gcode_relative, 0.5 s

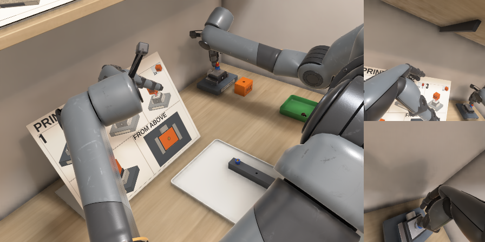R 684 -382 99, 0 0 -100, 60 -80 0, 20, tips 18 29 124, 25 65 125, 6 66 125, -13 40 66. L 558 107 308, 16 -81 -56, -99 -16 -5, 96, tips 17 13 122, 29 -106 123, 6 -107 125, -18 -107 121. Base. Camera 56 504 684, 53 -57 -63, -77 -63 -7

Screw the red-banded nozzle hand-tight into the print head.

T1 G91 G1 X5.1 Y-6.2 Z-0.3 A0.0 B0.0 C0.0 S15.5
T1 M100 (thumb) -1.1 -1.4 0.2
